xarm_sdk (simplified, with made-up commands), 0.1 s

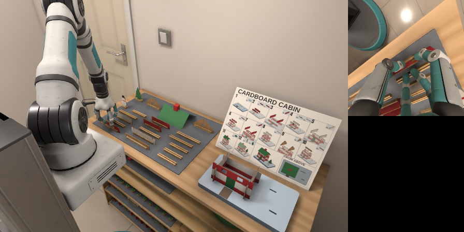R 446 326 856, -1 1 -100, 100 -7 -1, 20, tips 0 -16 147, 41 -13 147, 11 15 147, -11 15 147, -41 -13 147. Base. Camera -161 -499 1577, 67 45 -59, 55 -84 -1
arm.set_servo_cartesian([445.9, 326.0, 855.8, -179.4, -0.4, 85.8])
arm.set_gripper_position(107)
arm.move_thumb(0.0, -16.4, 146.7)
arm.move_index(40.7, -13.3, 146.6)
arm.move_middle(10.7, 15.2, 146.7)
arm.move_ring(-10.9, 15.3, 146.6)
arm.move_little(-40.7, -13.3, 146.6)
base.move(0.0, 0.0, 0.0)

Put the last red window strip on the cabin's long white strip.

arm.set_servo_cartesian([445.1, 325.8, 844.3, -179.7, -0.1, 85.8])
arm.set_gripper_position(109)
arm.move_thumb(0.0, -16.9, 146.8)
arm.move_index(40.4, -13.3, 146.5)
arm.move_middle(10.5, 15.2, 146.7)
arm.move_ring(-10.8, 15.2, 146.6)
arm.move_little(-40.4, -13.3, 146.5)
base.move(-0.2, 0.0, 0.0)
